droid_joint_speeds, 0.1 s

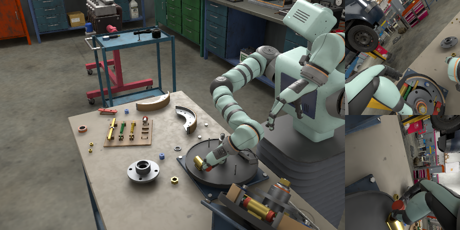R joints 97 6 -75 68 91 -133 116, 537 65 91, 0 -50 -86, 100 0 0, 11, tips 13 23 104, 13 55 105, 5 38 53. L joints 114 94 -61 115 132 -110 86, 444 281 378, 0 0 -100, -100 0 0, 81, tips 13 10 103, 18 -89 104, 3 -90 105. Torso joints 214. Base. Camera 983 794 814, -34 -79 -51, -91 41 -3

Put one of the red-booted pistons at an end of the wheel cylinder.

[-0.09, -0.07, -0.07, -0.08, -0.15, 0.13, -0.04, 1.00, 0.000, 0.000, 0.000, 0.000, 0.000, 0.000, 0.000, 0.000, 0.000, -0.01, 0.01, 0.00, 0.00, 0.00, 0.01, -0.01, 0.00, 0.000, 0.000, 0.000, 0.000, 0.000, 0.000, 0.000, 0.000, 0.000, 0.000, 0.000, 0.000, 0.00]
